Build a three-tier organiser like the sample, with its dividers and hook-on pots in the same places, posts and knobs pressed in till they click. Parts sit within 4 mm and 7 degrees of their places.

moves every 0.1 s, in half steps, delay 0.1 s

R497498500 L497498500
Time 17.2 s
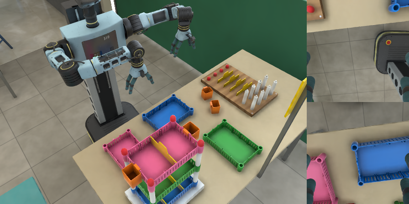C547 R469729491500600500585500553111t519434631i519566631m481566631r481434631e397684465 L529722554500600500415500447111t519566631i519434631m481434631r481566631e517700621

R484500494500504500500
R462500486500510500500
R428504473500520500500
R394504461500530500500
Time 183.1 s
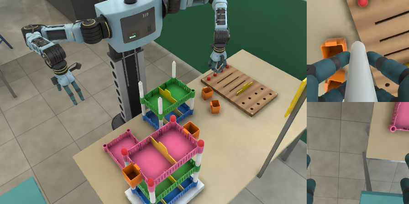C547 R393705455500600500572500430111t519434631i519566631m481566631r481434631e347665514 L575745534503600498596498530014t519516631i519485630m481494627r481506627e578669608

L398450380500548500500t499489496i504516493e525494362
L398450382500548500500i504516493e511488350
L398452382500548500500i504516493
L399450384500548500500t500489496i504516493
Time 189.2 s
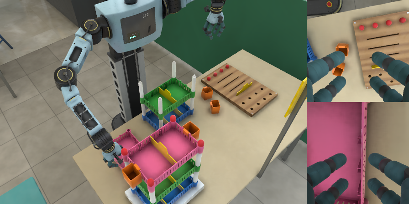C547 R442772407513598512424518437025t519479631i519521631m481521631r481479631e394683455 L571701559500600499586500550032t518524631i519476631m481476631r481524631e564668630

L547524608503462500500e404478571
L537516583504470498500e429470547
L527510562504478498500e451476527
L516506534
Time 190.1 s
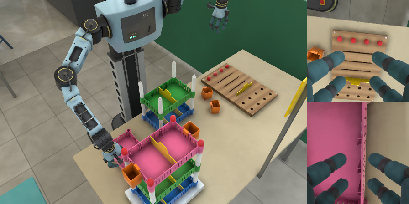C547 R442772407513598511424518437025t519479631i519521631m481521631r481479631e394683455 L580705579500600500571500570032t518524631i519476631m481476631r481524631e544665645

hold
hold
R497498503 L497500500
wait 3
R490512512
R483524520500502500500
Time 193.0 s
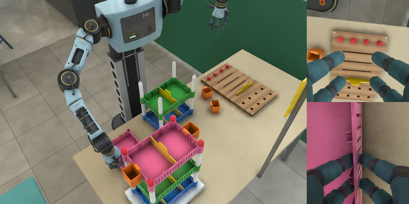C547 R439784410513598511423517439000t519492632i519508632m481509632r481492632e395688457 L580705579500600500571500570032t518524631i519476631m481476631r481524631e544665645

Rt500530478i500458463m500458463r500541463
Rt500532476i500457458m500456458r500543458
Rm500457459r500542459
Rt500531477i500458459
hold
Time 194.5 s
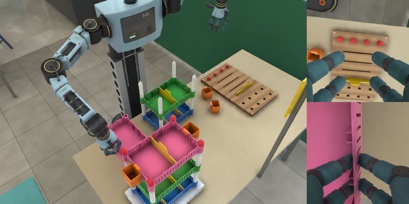C547 R439749410513599510423517438000t519494630i519506630m481506630r481494630e382674459 L580705579500600501571500570032t518524631i519476631m481476631r481524631e544665645

R500336503
R505336507503496500500
R514338514503490500500
R534346528503480500500
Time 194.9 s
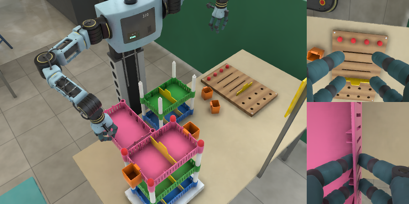C547 R439721410513599510423517438000t519494630i519506630m481506630r481494630e379666460 L580705579500600501571500570032t518524631i519476631m481476631r481524631e544665645

R553360545503468500500
R579388567503454500500e546462479
R601416585503442500500e562468473
R615446597503432500500e570478473
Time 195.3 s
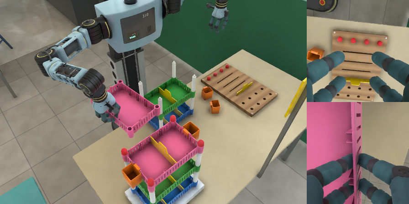C547 R447697416511599513434517427000t519494630i519506630m481506630r481494630e384661457 L580705579500600501571500570032t518524631i519476631m481476631r481524631e544665645

R624470602504428498500e584482472
R627486604504426498500
R625494606504424498500
R627494607504424498500m500458460r500542458
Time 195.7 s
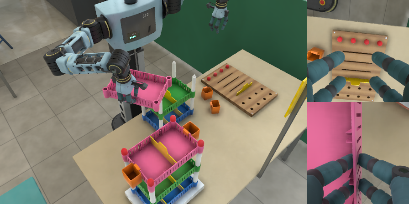C547 R468690433505598517469518407000t519494630i519506630m481506630r481494630e397657452 L580705579500600501571500570032t518524631i519476631m481476631r481524631e544665645

R626494609504424498500
R626494609504426498500e631476503
R627494607504426498500e635468517
R625494606503426500500e643468532
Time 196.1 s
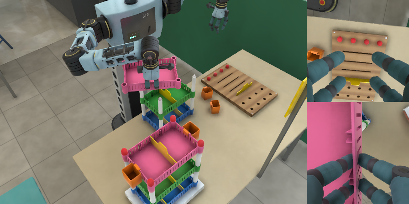C547 R487690449497598519507519402000t519494630i519506630m481506630r481494630e418655450 L580705579500600501571500570032t518524631i519476631m481476631r481524631e544665645

R621496605503428500500e640472545
R606510592503436500500e622478551
R584524574503450500500e596488547
R549538547501468498500
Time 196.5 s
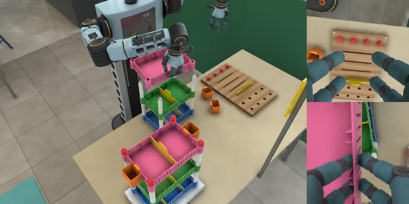C547 R508689466489598517548520414000t519494630i519506630m481506630r481494630e442649457 L580705579500600501571500570032t518524631i519476631m481476631r481524631e544665645

R522542524
R505532507501494498500
hold
hold
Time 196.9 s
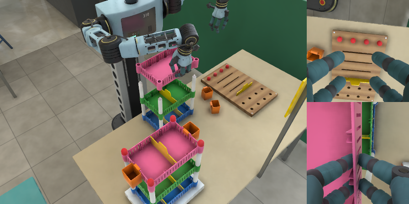C547 R517696474486598515563521425000t519494630i519506630m481506630r481494630e449651460 L580705579500600500571500570032t518524631i519476631m481476631r481524631e544665645

R497498503
hold
hold
hold
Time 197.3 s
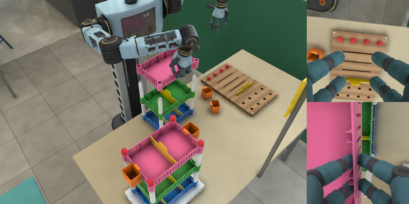C547 R517697474486598515563521425000t519494630i519506630m481506630r481494630e449651460 L580705579500600500571500570032t518524631i519476631m481476631r481524631e544665645

hold
R496498499
hold
hold
R494514500
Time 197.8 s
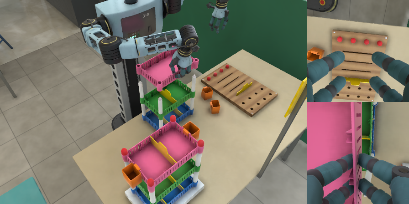C547 R517696474486598515563521425000t519494630i519506630m481506630r481494630e449651460 L580705579500600500571500570032t518524631i519476631m481476631r481524631e544665645

R496528499498500499500
R497542500497500497500
R498544499497500497500
R497546500
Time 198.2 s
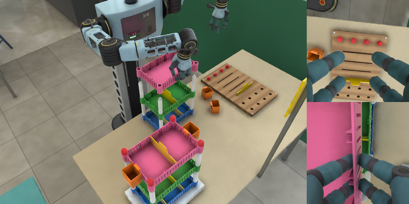C547 R517702474487598514563519425000t519494630i519506630m481506630r481494630e448653459 L580705579500600500571500570032t518524631i519476631m481476631r481524631e544665645

R497544500498500499500
R496542502t500530478r500543457
R497536500
R496524502
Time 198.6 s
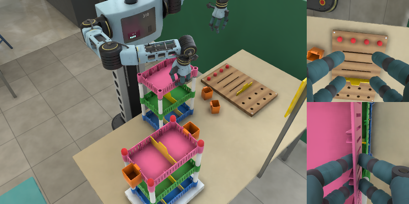C547 R517710473487598513563518425000t519494630i519506630m481506630r481494630e448656458 L580705579500600500571500570032t518524631i519476631m481476631r481524631e544665645

hold
R497502500
hold
hold
Rt500517491i500474484m500474484r500527483 L511514483500486500500t500495500i500504500m500505500r500495500
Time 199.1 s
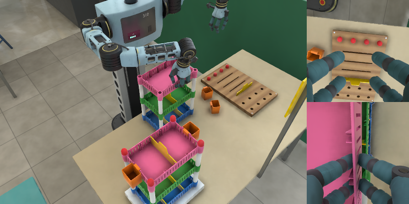C547 R517712473488598513563518425000t519494630i519506630m481506630r481494630e448658458 L580705579500600500571500570032t518524631i519476631m481476631r481524631e544665645

R497498500t500501500i500501500m500501500r500501500 L528532466500470500500
Rt500498500i500502500m500502500r500498500 L553558440500448500500t500495500i500504500m500505500r500495500
R497494500t500496500i500504500m500504500r500496500 L569578422498432499500t500496500i500504500m500504500r500496500
R497474500t500490500i500510500m500510500r500489500 L580590408498420499500t500497499i500504499m500504499r500496499
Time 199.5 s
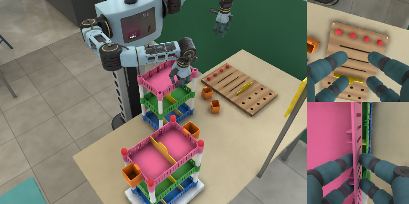C547 R517712473487598513563518425001t519491631i519509631m481509631r481492631e448658458 L586712573499600501555500583022t518519631i519480631m481481631r481519631e550664641

R496446499t500487500i500512500m500512500r500487499e499470504 L584596403500414497500t500499500i500502500m500501500r500499500
R487410497498502499500t500492500i500509500m500509500r500491500 L584596403500414497500t500496499i500505499m500506498r500494498
R473386495498506499500i500504500m500504500r500496500 L584598403498414496500t500501500i500499500m500499500r500501500
R442382485498514499500 L584596403498414496500t500501501i500500501m500499501r500501501
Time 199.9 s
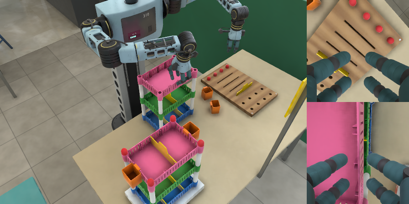C547 R517701473488599512563517424023t519480631i519519631m481520631r481480631e447654458 L601729556498600501509499600015t518516630i519484630m481485630r481515630e567664627

R411396475498522499500 L585598402498414496500i500499501
R382432463498530499500e387470470 L584598403498416496500
R363466458497536497500 L576602410500420494500
R351496456496538499500 L559604430500438494500e524542382
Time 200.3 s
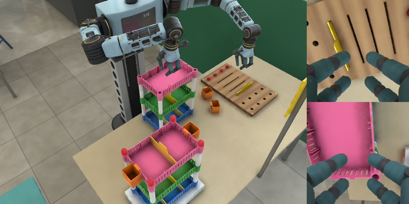C547 R502685468492599512553515416023t519480631i519520631m481520631r481480631e434646455 L616746539498600501459499591018t518517632i519483631m481483631r481517631e579669606

R350512457496538499500 L539602454498458496500
R349520462496538499500 L521586478498478496500
R348522466496540499500 L508566494
R347524470496540502500 L500538500
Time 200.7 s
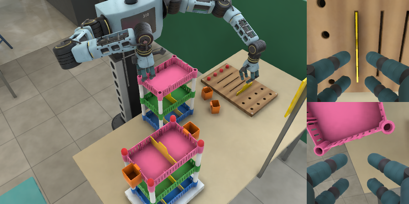C547 R477687461497599510532511406023t519480631i519520631m481520631r481480631e407648452 L623763531499600501438499579018t518517632i519483631m481483631r481517631e581676588

R347524473496540502500
R346524478496538502500
R345524482494538500500
R344524489493538502500
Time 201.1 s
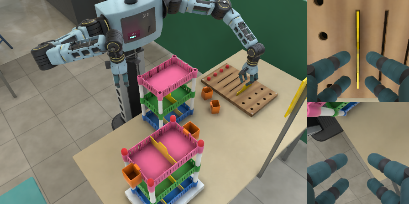C547 R451691456500600508510508401023t519480631i519520631m481520631r481480631e381655460 L623767531500600500438500578018t518517632i519483631m481483631r481517631e581679586

R346524493495540503500
R347524499495540503500
R345522500495538503500e414554629
R347524504495538503500e431546635
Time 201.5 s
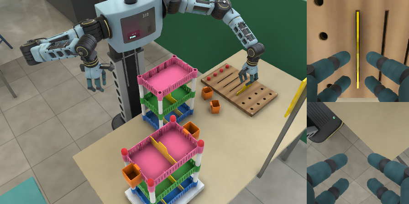C547 R425695454501600504486504401023t519480631i519520631m481520631r481480631e359663478 L623767531500600500438500578018t518517632i519483631m481483631r481517631e581679586

R351524505496536502500e445524639
R368526504497534503500e460498628
R390528504496528505500e473478613
R426532503496518505500e485472579
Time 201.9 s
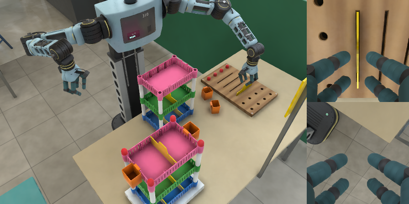C547 R401699455502600502466502406023t519480631i519520631m481520631r481480631e348669502 L623767531500600500438500578018t518517632i519483631m481483631r481517631e581679586

R456534502497510503500e494476550
R480526502
L500500500
hold
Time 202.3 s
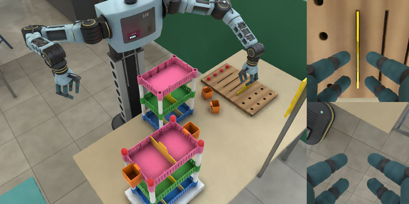C547 R393704455501600501460501408023t519480631i519520631m481520631r481480631e347665513 L623767531500600500438500578018t518517632i519483631m481483631r481517631e581679586

hold
R499500502
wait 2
R500500503
R503502503
hold
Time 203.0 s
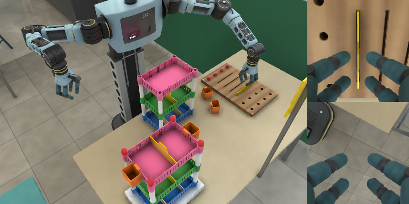C547 R393705455500600500460500408023t519480631i519520631m481520631r481480631e347665514 L623767531500600500438500578018t518517632i519483631m481483631r481517631e581679586

hold
hold
L491510495500498500500
L484522491
L484534491
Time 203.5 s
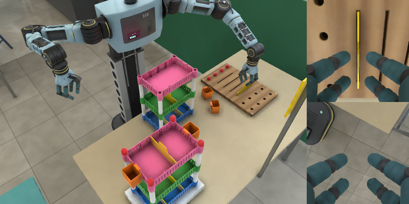C547 R394705455500600500460500408023t519480631i519520631m481520631r481480631e347665514 L623767531500600500438500578018t518517632i519483631m481483631r481517631e581679586

L488540495
L496540499
L497536500
L499522502
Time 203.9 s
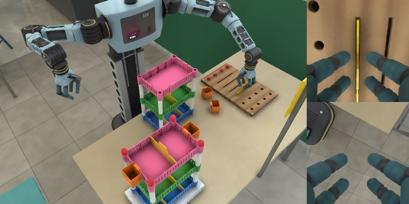C547 R394705455500600500460500408023t519480631i519520631m481520631r481480631e347665514 L621774530500600501437499578018t518517632i519483631m481483631r481517631e581682583

L499510502
hold
hold
hold
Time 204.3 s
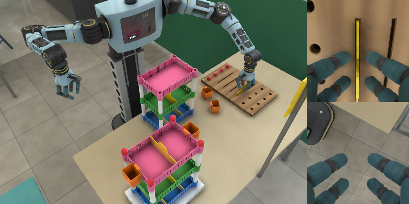C547 R394705455500600500460500408023t519480631i519520631m481520631r481480631e347665514 L621777530500600500437500578018t518517632i519483631m481483631r481517631e580684582

Lt500494500i500505500m500506500r500494500
hold
Lt501494500i500505500m500506500r500494500
Lt501494500i500505500m500506500r500494500
Lt500494500i500505500m500506500r500494500
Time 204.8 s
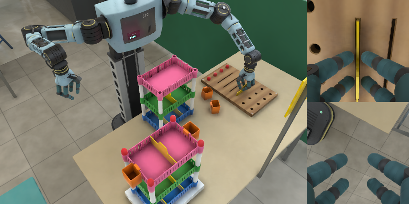C547 R394705455500600500460500408023t519480631i519520631m481520631r481480631e347665514 L621777530500600500437500578006t519511632i519488631m481489631r481511631e580684582

Lt500494500i500505500m500506500r500494500
Lt500496499i500505500m500501499r500499499
Li500503499m500505498r500495498
Lt500497498i500505498m500507497r500493497
Li500504497
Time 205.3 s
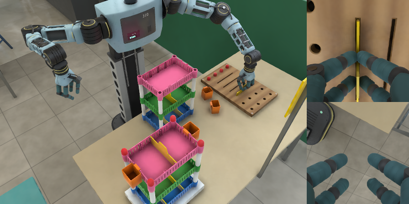C547 R394705455500600500460500408023t519480631i519520631m481520631r481480631e347665514 L621777530500600500437500578000t519506632i519492632m481492632r481508632e580684582

Lt500497498
hold
Lt500498499i500503499m500505498r500495498
Lt500504500i500498500m500499499r500501499
Lt500510500i500493500m500493499r500507499
Lt500511500i500491500m500491499r500509499
Lm500492500r500508500
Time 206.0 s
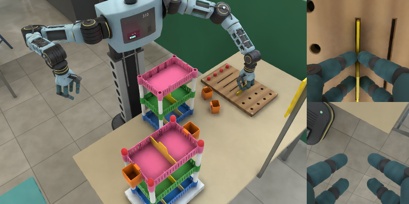C547 R394705455500600500460500408023t519480631i519520631m481520631r481480631e347665514 L621777530500600500437500578003t519509631i519490631m481490631r481510631e580684582

Lm500496500
Lr500502500
hold
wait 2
L499488502
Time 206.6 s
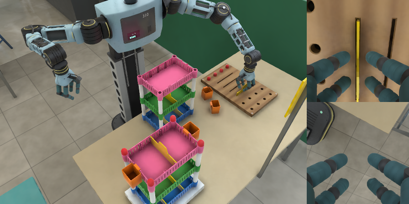C547 R394705455500600500460500408023t519480631i519520631m481520631r481480631e347665514 L621777530500600500437500578018t519517631i519483631m481483631r481517631e580684582

L499466502
L499448502
L499444502
L499456502
